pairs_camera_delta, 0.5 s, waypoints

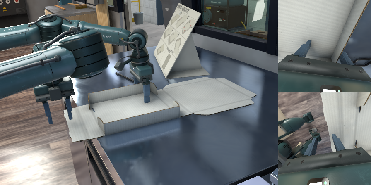R -247 78 901, 8 92 39, 94 -20 28, 50. L 11 6 1066, 7 90 43, -34 -38 86, 86. Camera 1339, -7 -92 -39

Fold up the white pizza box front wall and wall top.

R: position x=-21 y=+5 z=-6 rotation rx=-0.1 ry=-0.1 rz=+0.3 | L: position x=+1 y=+15 z=+5 rotation rx=+1.9 ry=-0.7 rz=+1.0 grip=+1
